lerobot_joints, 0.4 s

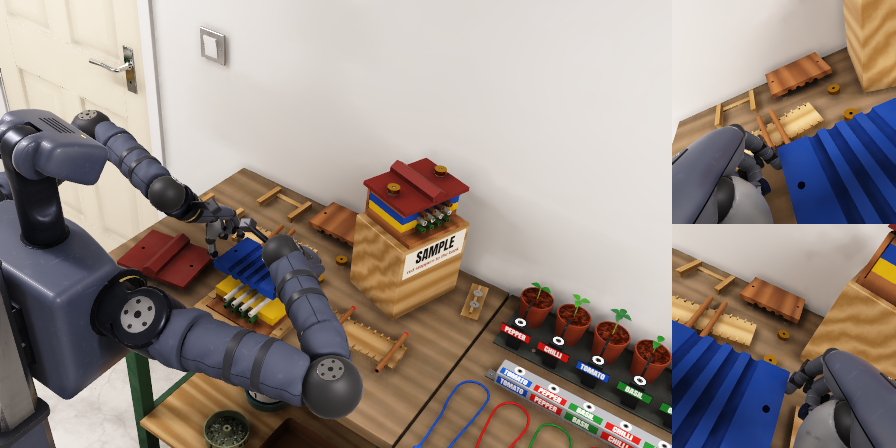R joints 124 83 -117 139 69 -61 72, 429 -247 122, 4 27 -96, 100 -7 2, 40, tips 9 9 124, 14 86 126, 6 44 71, -10 41 63, -21 39 57. L joints 95 14 -88 122 55 -90 115, 432 -77 122, 3 -28 -96, -100 -4 -2, 43, tips 8 -7 124, 13 -86 125, 7 -44 73, -10 -41 65, -21 -40 59. Torso joints 619. Base. Camera -501 -908 1153, 68 41 -61, 56 -83 7
{"right_j1.pos": 123.7, "right_j2.pos": 83.1, "right_j3.pos": -117.0, "right_j4.pos": 139.2, "right_j5.pos": 68.6, "right_j6.pos": -61.0, "right_j7.pos": 71.7, "right_grip.pos": 42, "right_thumb_x.pos": 8.7, "right_thumb_y.pos": 9.2, "right_thumb_z.pos": 124.0, "right_index_x.pos": 13.6, "right_index_y.pos": 85.6, "right_index_z.pos": 125.5, "right_middle_x.pos": 6.1, "right_middle_y.pos": 43.6, "right_middle_z.pos": 71.2, "right_ring_x.pos": -9.9, "right_ring_y.pos": 40.5, "right_ring_z.pos": 63.2, "right_little_x.pos": -21.3, "right_little_y.pos": 39.4, "right_little_z.pos": 57.1, "left_j1.pos": 95.3, "left_j2.pos": 14.5, "left_j3.pos": -88.0, "left_j4.pos": 121.7, "left_j5.pos": 55.1, "left_j6.pos": -90.1, "left_j7.pos": 114.8, "left_grip.pos": 44, "left_thumb_x.pos": 8.1, "left_thumb_y.pos": -7.3, "left_thumb_z.pos": 123.6, "left_index_x.pos": 13.1, "left_index_y.pos": -86.4, "left_index_z.pos": 124.9, "left_middle_x.pos": 6.5, "left_middle_y.pos": -43.6, "left_middle_z.pos": 73.1, "left_ring_x.pos": -9.6, "left_ring_y.pos": -40.8, "left_ring_z.pos": 64.6, "left_little_x.pos": -21.2, "left_little_y.pos": -39.6, "left_little_z.pos": 58.7, "t1.pos": 618.5, "forward.pos": 0.0, "left.pos": 0.0, "turn_left.pos": 0.0}

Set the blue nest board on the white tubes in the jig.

{"right_j1.pos": 122.9, "right_j2.pos": 82.9, "right_j3.pos": -117.3, "right_j4.pos": 139.6, "right_j5.pos": 67.6, "right_j6.pos": -60.2, "right_j7.pos": 72.5, "right_grip.pos": 47, "right_thumb_x.pos": 14.8, "right_thumb_y.pos": 5.8, "right_thumb_z.pos": 124.4, "right_index_x.pos": 15.3, "right_index_y.pos": 87.3, "right_index_z.pos": 125.6, "right_middle_x.pos": 6.1, "right_middle_y.pos": 43.6, "right_middle_z.pos": 72.6, "right_ring_x.pos": -9.7, "right_ring_y.pos": 40.5, "right_ring_z.pos": 65.1, "right_little_x.pos": -21.1, "right_little_y.pos": 39.5, "right_little_z.pos": 58.3, "left_j1.pos": 94.9, "left_j2.pos": 14.2, "left_j3.pos": -88.3, "left_j4.pos": 121.6, "left_j5.pos": 54.3, "left_j6.pos": -89.9, "left_j7.pos": 115.3, "left_grip.pos": 47, "left_thumb_x.pos": 14.9, "left_thumb_y.pos": -5.1, "left_thumb_z.pos": 124.1, "left_index_x.pos": 14.7, "left_index_y.pos": -87.9, "left_index_z.pos": 125.1, "left_middle_x.pos": 6.6, "left_middle_y.pos": -43.6, "left_middle_z.pos": 72.3, "left_ring_x.pos": -9.7, "left_ring_y.pos": -40.5, "left_ring_z.pos": 64.0, "left_little_x.pos": -20.8, "left_little_y.pos": -39.6, "left_little_z.pos": 58.4, "t1.pos": 618.6, "forward.pos": 0.0, "left.pos": 0.0, "turn_left.pos": 0.0}
